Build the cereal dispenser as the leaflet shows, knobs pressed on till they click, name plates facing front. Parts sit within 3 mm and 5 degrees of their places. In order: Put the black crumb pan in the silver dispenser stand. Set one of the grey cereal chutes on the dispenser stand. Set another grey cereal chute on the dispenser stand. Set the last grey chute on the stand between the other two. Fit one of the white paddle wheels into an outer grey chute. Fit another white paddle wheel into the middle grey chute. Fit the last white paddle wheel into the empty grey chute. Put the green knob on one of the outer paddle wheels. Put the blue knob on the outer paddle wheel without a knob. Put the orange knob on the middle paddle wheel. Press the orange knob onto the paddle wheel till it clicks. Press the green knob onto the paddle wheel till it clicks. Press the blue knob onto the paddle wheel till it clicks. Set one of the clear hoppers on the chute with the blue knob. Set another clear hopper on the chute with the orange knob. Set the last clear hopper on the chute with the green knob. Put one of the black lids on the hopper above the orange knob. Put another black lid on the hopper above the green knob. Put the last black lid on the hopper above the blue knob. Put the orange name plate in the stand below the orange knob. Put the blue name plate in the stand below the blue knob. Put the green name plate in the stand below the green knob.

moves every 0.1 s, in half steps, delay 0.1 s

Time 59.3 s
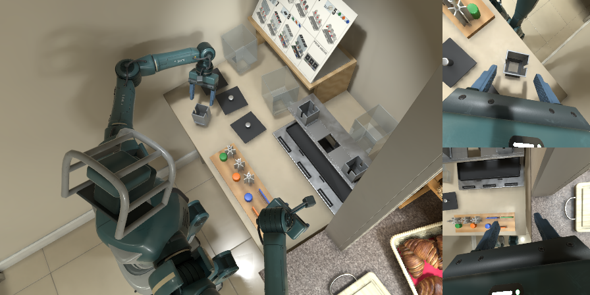C564 R527769318532591528566500425072e504728229 L446818453481587454407500538078e388758448

L494534484
L490548477
L488552474
L490544477
L494528484
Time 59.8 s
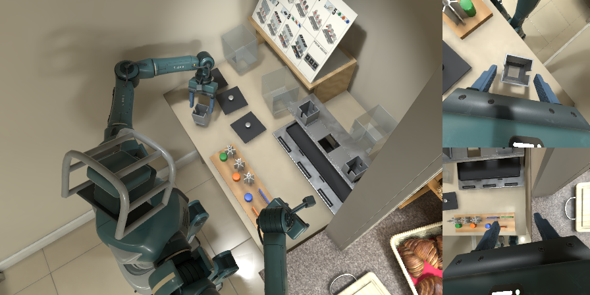C564 R527769318532591528566500425072e504728229 L444828448482587453407501537078e386760448

L498512494
L499504498
hold
hold
L501498502500500500494
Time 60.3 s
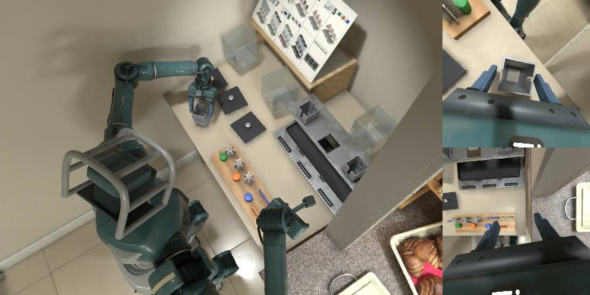C564 R527769318532591528566500425072e504728229 L443832446482587453407501537078e385761448

hold
hold
hold
hold
hold
L500500500500500500494
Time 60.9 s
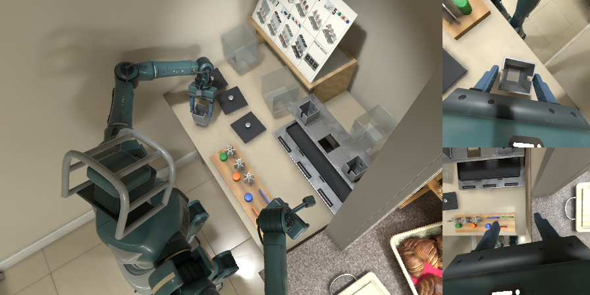C564 R527769318532591528566500425072e504728229 L444832446482587453407501537072e386761448

hold
L500500500500500500494
hold
L500500500500500500494
hold
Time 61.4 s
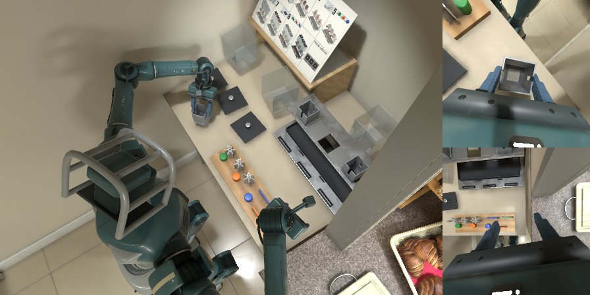C564 R527769318532591528566500425072e504728229 L444832446482587453407501537058e386761448

L500500500500500500494
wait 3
L500498500
L500492500
L500474500
L502454499
L502428499
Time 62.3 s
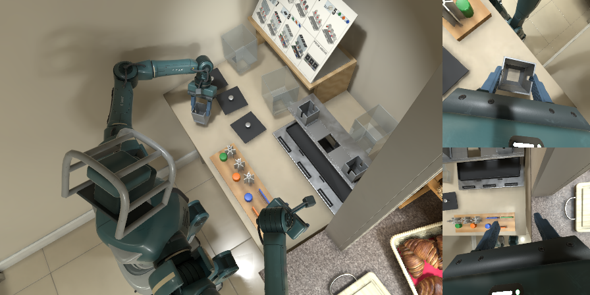C564 R527769318532591528566500425072e504728229 L444826446482587453407501537057e384759448

L500408500500498500500
L500398500e487470498
L502396499e492468497
L503396500e500470497
L500398500e503472497
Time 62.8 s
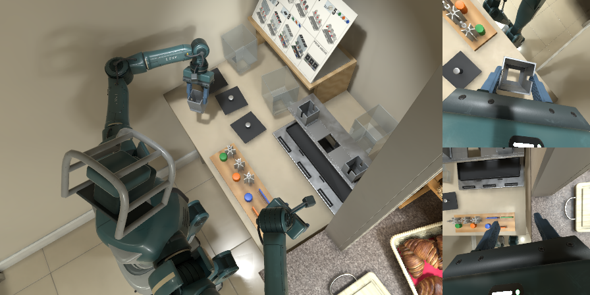C564 R527769318532591528566500425072e504728229 L444802446483587454407501536057e382753448

L500398500
L503400500e512462495
L503406500e512440489
L500416500e508424482
L500438500e504434480
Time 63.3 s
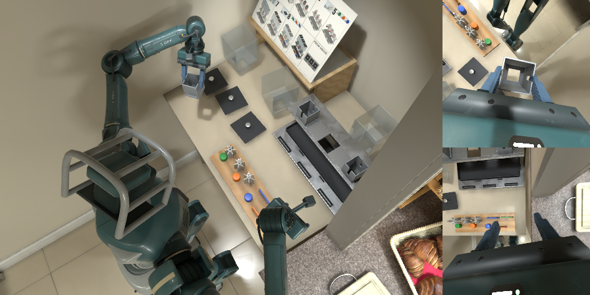C564 R527769318532591528566500425072e504727229 L444776446482587454407501536057e383743446

L500462500e504458486
L500484500e502480493
hold
hold
B500500499
B501503492
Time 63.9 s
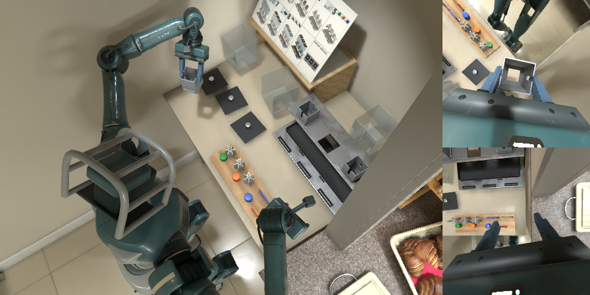C564 R527769318532591528566500425072e503728229 L444769446482587454407500536057e385733443

B504509480
B508516465
B511521452
B513525441
B515528434
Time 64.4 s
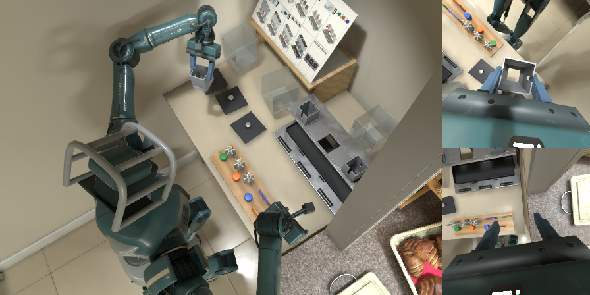C564 R526769313535591524558500419072e494728226 L455769448478587456411500545057e396733452

B517531429
B518532427
B517531428
B516528433
B514525441
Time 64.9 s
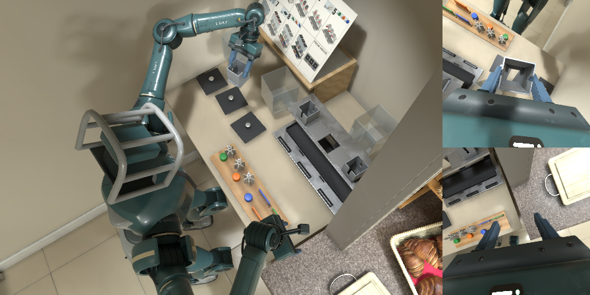C564 R521769300540591514533500405072e464728226 L492769450466587464428500569057e441733470

B511521451
B508515464
B505509478
B502503491
hold
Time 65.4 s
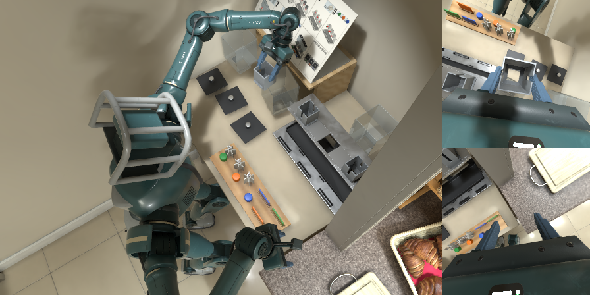C564 R518769293542591508519500402072e452728228 L511769446461587469438500579057e459733474

hold
hold
hold
L509496492500498500500
L518492481502494499500
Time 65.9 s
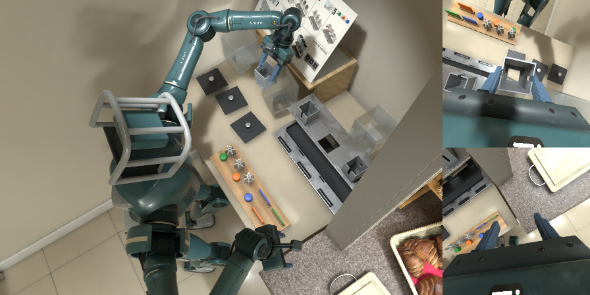C564 R518769293542591508519500402072e452728228 L511769446461587469438500578057e459732473

L533488468504486499500
L544486459506476498500
L548486455506470495500
L548488455508466493500
L548488455506464495500
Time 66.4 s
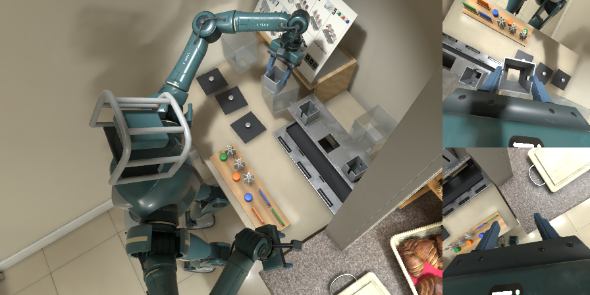C564 R518769293542591508519500402072e452728228 L520766437468589467426499567057e464729469

L548490455505466496500e520480474
L548494455505466496500e519480473
L550496454505464496500e520484474
L550498454502464496500e519488476
L548502455502464496500e520492477
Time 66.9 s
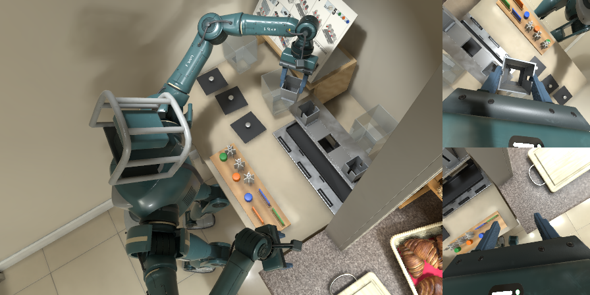C564 R518769293542591508519500402072e452727228 L534764423484591463407499536057e471724460

L548508455500464497500e522504483
L548510455500464497500e524508485
L548514458499464496500e520504483
L548518458497466497500
L545524458496466498500
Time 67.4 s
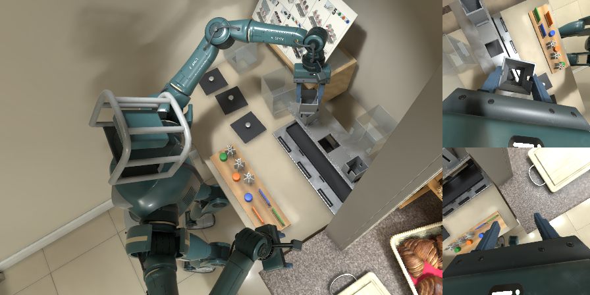C564 R518769293542591508519500402072e452728228 L546766412498592460400501507057e476725456

L544528459495464497500
L542530460495464497500
L542530463495466497500
L542536463493466498500
L539540466493466498500
